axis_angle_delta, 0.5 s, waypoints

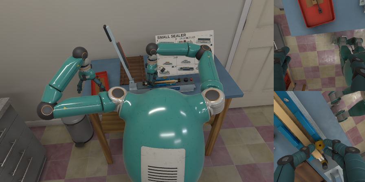R 359 66 97, -2 0 -100, -92 40 2, 18, tips 0 -18 146, 12 17 147, -12 17 147. L 184 404 174, 0 0 -100, 0 -100 0, 126, tips 0 75 145, 12 -74 147, -12 -74 147. Base. Camera -548 11 826, 74 13 -66, 11 -99 -8

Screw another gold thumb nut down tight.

right position: 0.0 0.2 0.0; rotation: 0.02 -0.01 1.00 68.3; gripper: 1.7; thumb: 0.0 0.0 0.0; index: 0.0 0.0 -0.1; middle: 0.0 0.0 -0.1
base: 0.0 0.0 0.0
